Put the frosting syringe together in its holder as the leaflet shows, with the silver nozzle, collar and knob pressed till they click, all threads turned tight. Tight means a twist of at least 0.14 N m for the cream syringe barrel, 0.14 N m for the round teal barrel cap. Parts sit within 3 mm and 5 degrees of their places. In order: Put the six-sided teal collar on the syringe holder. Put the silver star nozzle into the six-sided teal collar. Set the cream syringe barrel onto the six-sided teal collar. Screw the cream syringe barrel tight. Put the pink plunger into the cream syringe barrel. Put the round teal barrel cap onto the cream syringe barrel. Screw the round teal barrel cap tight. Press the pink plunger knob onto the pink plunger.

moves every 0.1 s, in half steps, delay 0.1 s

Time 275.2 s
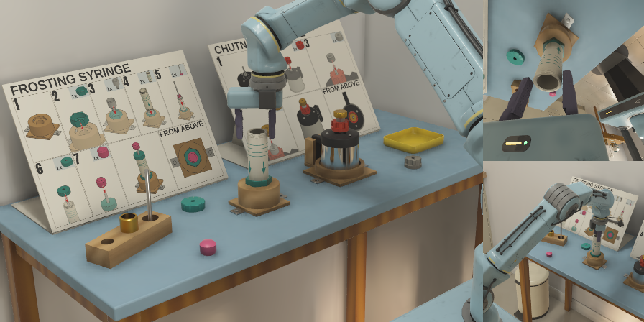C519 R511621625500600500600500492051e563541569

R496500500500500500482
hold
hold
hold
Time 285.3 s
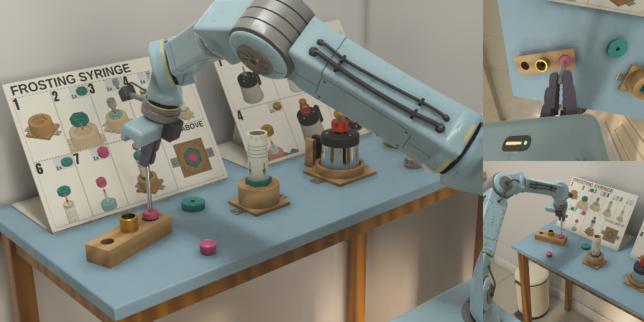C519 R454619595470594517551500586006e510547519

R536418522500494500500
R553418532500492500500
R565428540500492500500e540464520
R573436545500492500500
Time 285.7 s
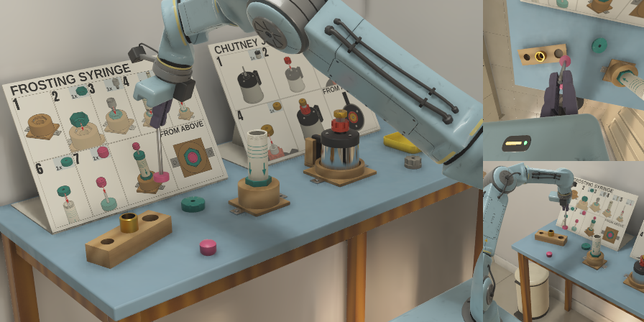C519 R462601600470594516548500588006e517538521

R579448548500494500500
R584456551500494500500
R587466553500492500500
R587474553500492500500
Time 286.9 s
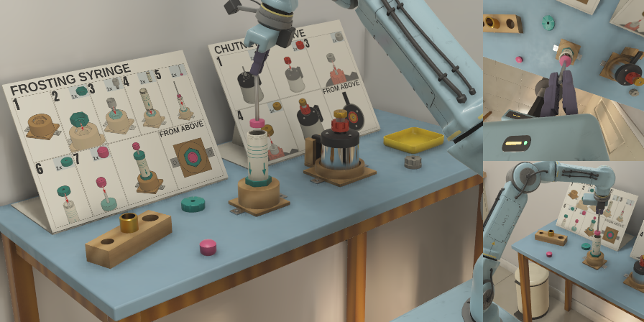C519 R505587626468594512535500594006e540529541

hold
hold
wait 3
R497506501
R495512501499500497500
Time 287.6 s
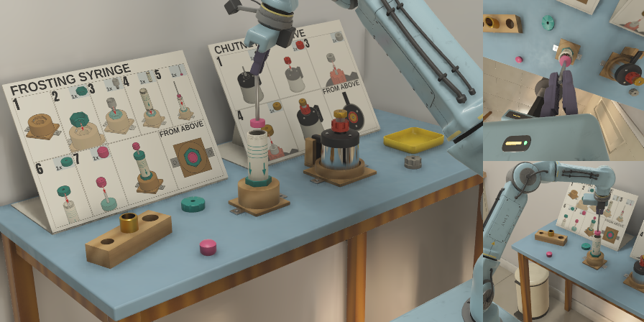C519 R505587626468594512535500594006e540529541

R496518500
R498524499
R500538500
R498552499
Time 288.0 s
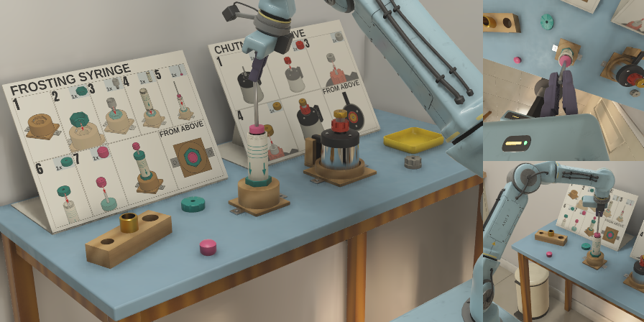C519 R504591626469594512535500594006e538530541

R498560499
R500562500
R500552500
R500538500
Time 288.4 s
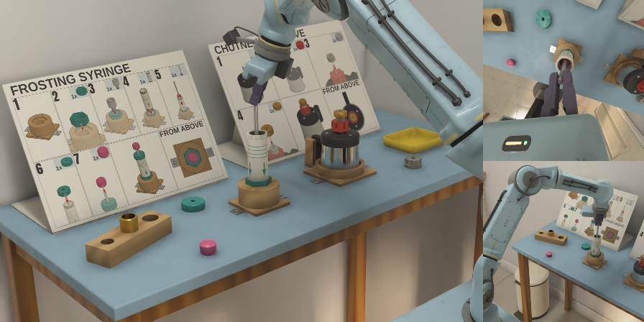C519 R504604626469594512535499594006e536533543

R500528500
R500524500
R500512500
hold
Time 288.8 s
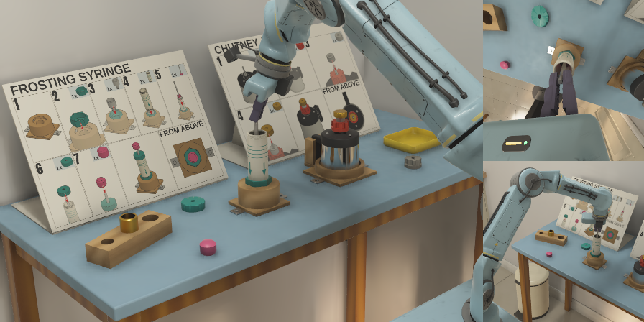C519 R504611626469594512535499594006e534536544

hold
R500500500500500500516
hold
hold
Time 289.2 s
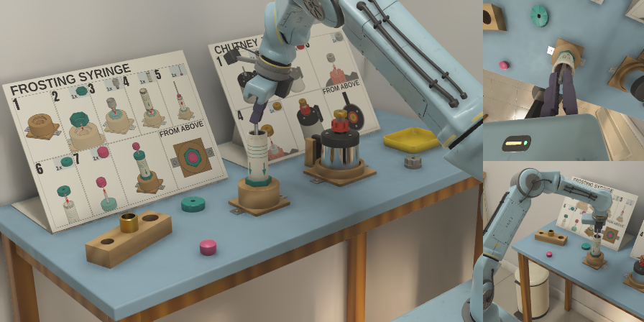C519 R504612626469594512535499594008e534536544

hold
hold
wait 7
R502488501
R502476504
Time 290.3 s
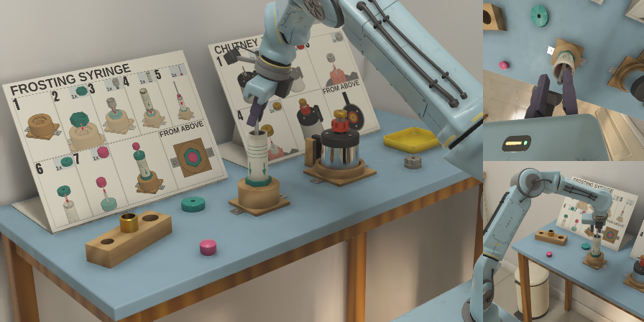C519 R504612626469594512535499594022e534536544

R502464504
R497456501500496500500
R493454496499480495500
R486458492497460486500
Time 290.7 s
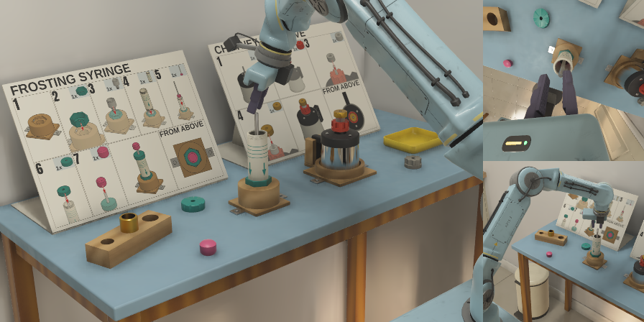C519 R504604627469594512534499594022e536534543

R477470491497438482500
R474486489499422478500
R471498489503416480500
R467504489504416482539
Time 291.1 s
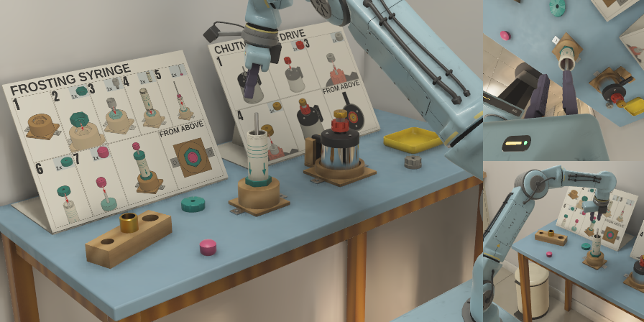C519 R500598625480598499490499600022e537537548

R467510489509416482500
R466518491510414483500
R464522490512414488500
R464528490510414492500
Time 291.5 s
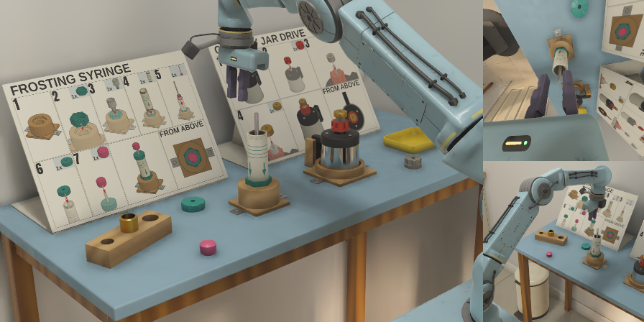C519 R493600622496600496431500573022e534544552

R464532490507414497500
R463536491503412499500
R466538491500414500500
R467542489500412500500
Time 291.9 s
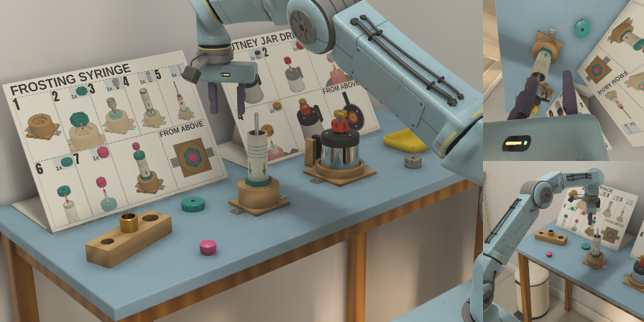C519 R485607620500600500401500515048e531548553

R470544491502414501500
R472546492502412501500
R474550493500412500500
R475552494500414500500
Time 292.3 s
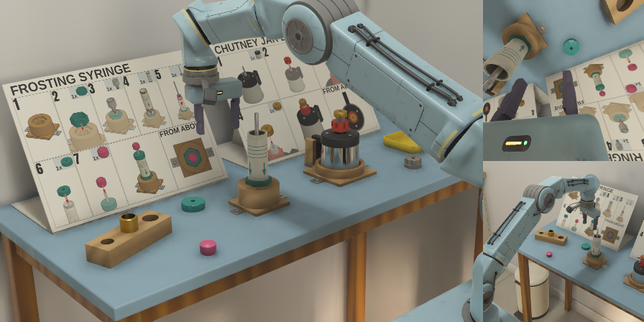C519 R478616618500600500414500450061e529553555

R480552495500414500500
R484552495502414501500
R488558497502422501500
R488562497500432500500
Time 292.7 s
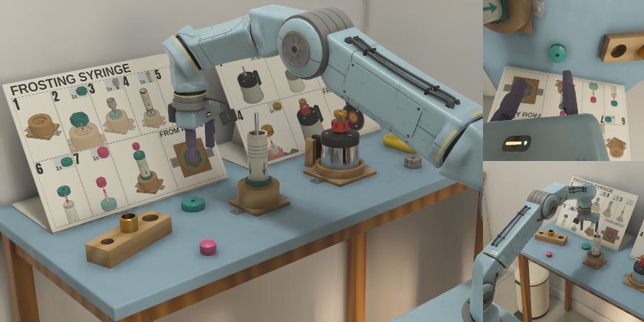C519 R474628617500600500464500407061e528560558

R492556498500456500500
R497540498500480500500
R500520500
hold
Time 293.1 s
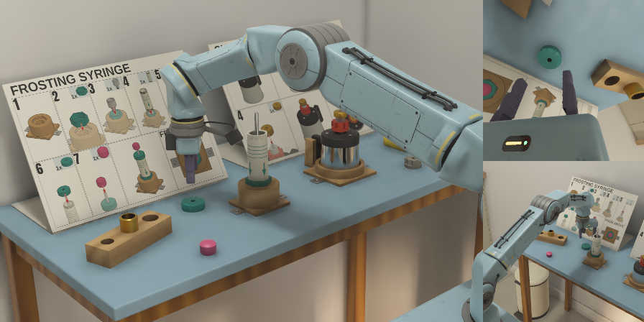C519 R472640616501600500499500400061e527566560

R500500500502500501500
hold
hold
hold
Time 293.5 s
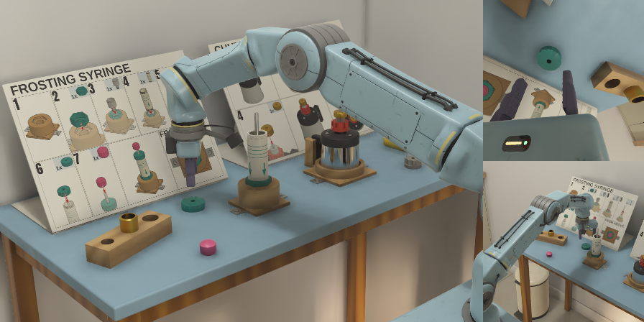C519 R472641616500600500500500400061e527566560

hold
hold
R501522503
R501542503
R500552504
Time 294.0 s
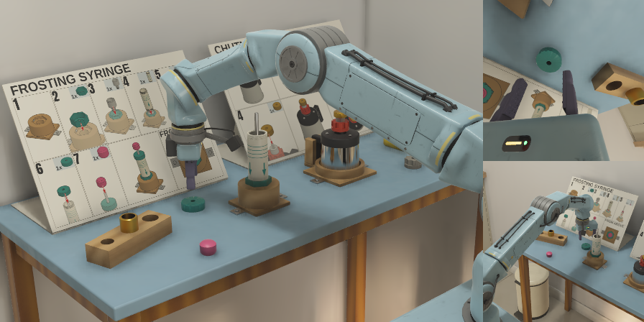C519 R472644617500600500500500400061e527567561

R501546503
R501540503
R501532503
R499520502
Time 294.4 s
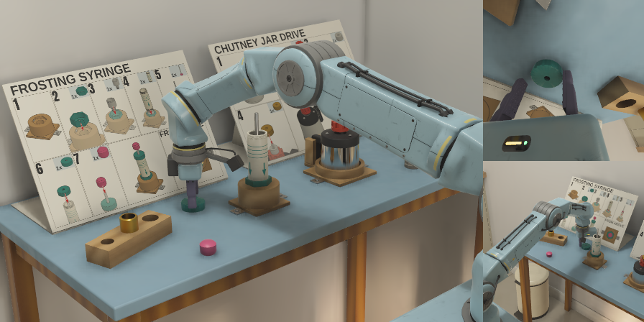C519 R472654617500600500500500400061e526573562

R500506500
hold
hold
R500500500500500500460
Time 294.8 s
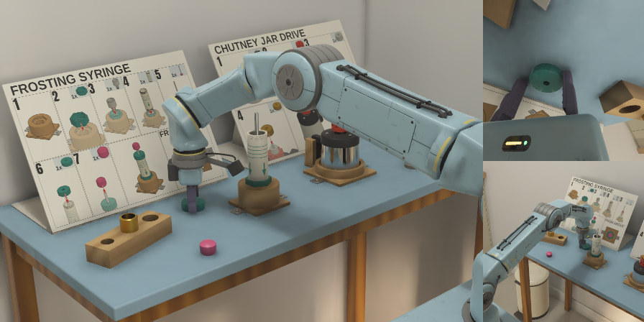C519 R472655617500600500500500400061e525574563

R500500500500500500460
R500500500500500500460
R500500500500500500460
R500500500500500500490
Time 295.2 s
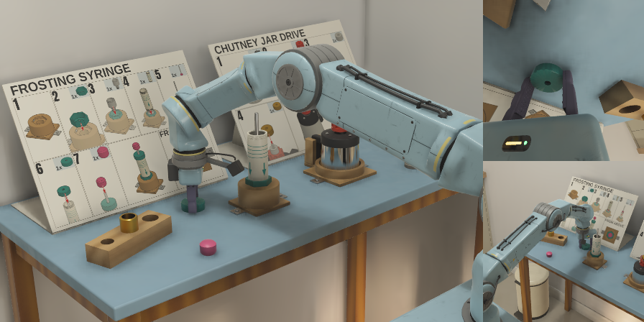C519 R472655617500600501500501400047e525574563

R500500500498500499490
R500500500498500499490
R500500500500500500500
hold
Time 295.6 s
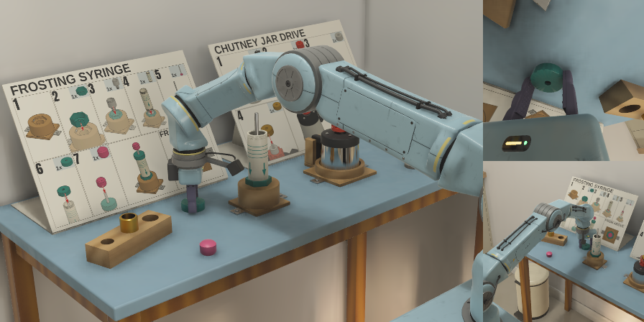C519 R472655617501600500500500400046e525575563

hold
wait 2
R500484500
R501468498
R513450487
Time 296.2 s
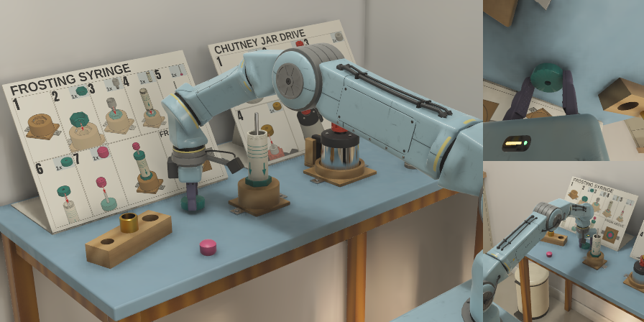C519 R472653617500600500500500400046e525574562

R526436473500498500500
R536416472499490497500
R540408477500478496500
R541408487500454496500
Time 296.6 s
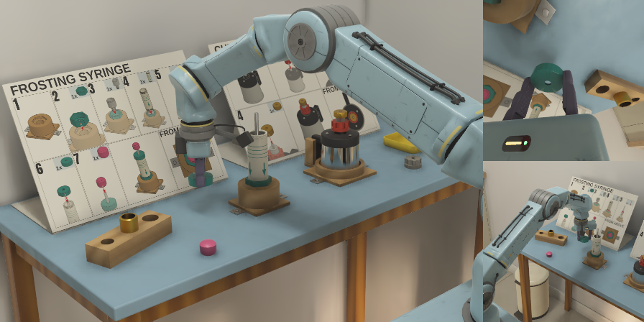C519 R478637613501600500505500400046e530558559

R543406498500430496500
R549406511500418496500
R553414516499416497500
R560424525499414502500
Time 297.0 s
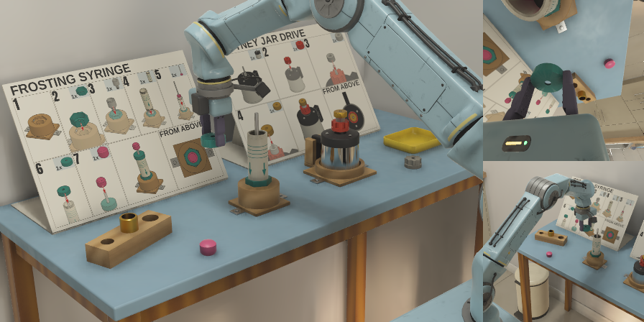C519 R488617613503600502555500417046e540543556

R566436531498416503500e579470525
R568450534497416501500e579482532
R565466535497422501500
R555482533497440501500
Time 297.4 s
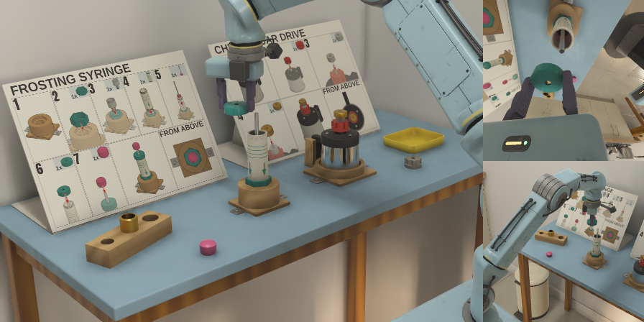C519 R502604620501600502594500467046e556535561

R547494531497462501500
R527500521498480499500
R510502506
hold
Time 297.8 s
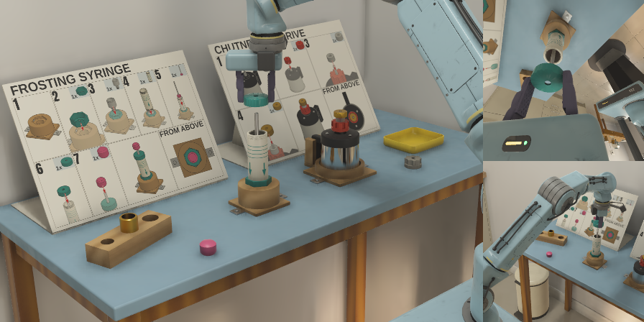C519 R511602625500600500600500492046e563535564

R500500500500500500500
hold
hold
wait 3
R500514500
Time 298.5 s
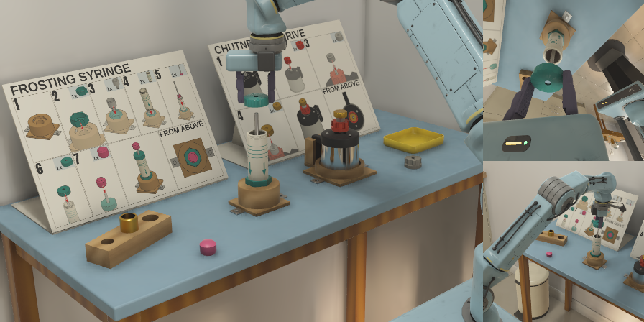C519 R511602625500600500600500492046e563535564

R500530500
R500532500
R500528500
R500528500
